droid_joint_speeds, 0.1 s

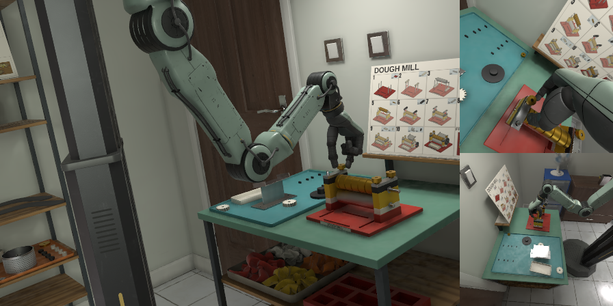R joints -26 21 102 -1 -101 3, 567 257 916, -24 -10 -97, 89 38 -26, 20, tips 19 31 148, 19 87 151, 8 53 90, -13 49 79. Torso joints 665. Base. Camera -1 -1158 1300, 16 97 -20, 97 -19 -16

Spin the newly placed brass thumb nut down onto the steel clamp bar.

[-0.01, -0.19, 0.28, 0.08, -0.09, -0.12, 0.84, 0.000, 0.000, 0.000, 0.002, -0.013, 0.005, 0.000, 0.000, 0.000, 0.000, 0.000, 0.000, 0.000, 0.000, 0.000, -0.01]
